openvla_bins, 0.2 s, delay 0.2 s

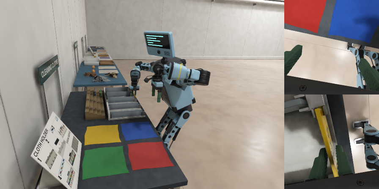R -95 14 2023, -4 94 35, 97 -5 25, 18. L 97 20 1219, -4 94 34, -24 -34 91, 110. Base. Camera 743, 4 -94 -34

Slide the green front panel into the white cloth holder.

126 104 118 128 128 128 42 128 128 128 128 128 128 255 128 128 128
